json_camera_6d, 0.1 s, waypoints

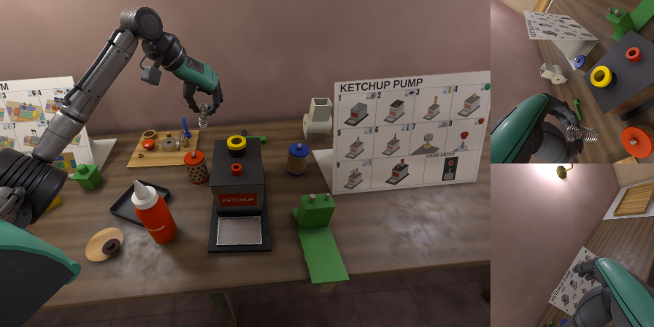R 384 -172 60, -57 -23 79, 82 -21 53, 96, tips 15 -12 123, 21 106 124, 4 106 125, -13 107 122, -28 104 102. L -110 -141 575, -15 49 86, -98 3 -19, 18, tips 15 -31 124, 24 -64 125, 6 -63 125, -10 -42 56, -22 -42 51. Base. Head 22 39. Camera 519, -4 -71 -70
{"right": {"position": [0.384, -0.172, 0.060], "rotation": [-0.046, -0.951, -0.307, 0.818, -0.212, 0.534], "gripper": 0.096, "thumb": [0.015, -0.012, 0.123], "index": [0.021, 0.106, 0.124], "middle": [0.004, 0.106, 0.125], "ring": [-0.013, 0.107, 0.122], "little": [-0.028, 0.104, 0.102]}, "left": {"position": [-0.110, -0.141, 0.575], "rotation": [0.121, 0.871, -0.476, -0.981, 0.032, -0.192], "gripper": 0.018, "thumb": [0.015, -0.031, 0.124], "index": [0.024, -0.064, 0.125], "middle": [0.006, -0.063, 0.125], "ring": [-0.010, -0.042, 0.056], "little": [-0.022, -0.042, 0.051]}, "base": [0.000, 0.000, 0.000], "head": [0.386, 0.682]}

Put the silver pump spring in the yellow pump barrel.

{"right": {"position": [0.384, -0.172, 0.060], "rotation": [-0.044, -0.952, -0.304, 0.821, -0.208, 0.532], "gripper": 0.096, "thumb": [0.015, -0.012, 0.123], "index": [0.021, 0.106, 0.124], "middle": [0.004, 0.106, 0.125], "ring": [-0.013, 0.107, 0.122], "little": [-0.028, 0.104, 0.102]}, "left": {"position": [-0.068, -0.127, 0.540], "rotation": [0.044, 0.870, -0.491, -0.987, -0.039, -0.157], "gripper": 0.003, "thumb": [0.016, -0.043, 0.121], "index": [0.023, -0.059, 0.124], "middle": [0.006, -0.058, 0.123], "ring": [-0.010, -0.042, 0.057], "little": [-0.021, -0.041, 0.052]}, "base": [0.000, 0.000, 0.000], "head": [0.386, 0.681]}
